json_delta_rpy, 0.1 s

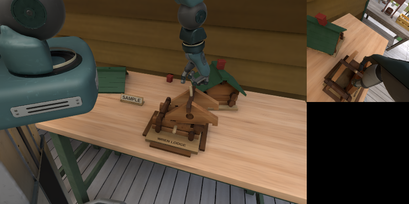R 457 82 1052, -26 43 -86, 70 -53 -48, 2, tips 15 38 125, 23 69 99, 5 40 64. Base. Camera 132 -428 1375, 30 76 -57, 93 -35 2

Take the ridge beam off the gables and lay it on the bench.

{"arm": {"position": {"x": 1.5, "y": -1.0, "z": -11.9}, "grip": 0.00, "thumb": {"thumb_x": 0.8, "thumb_y": 1.5, "thumb_z": -0.2}}}
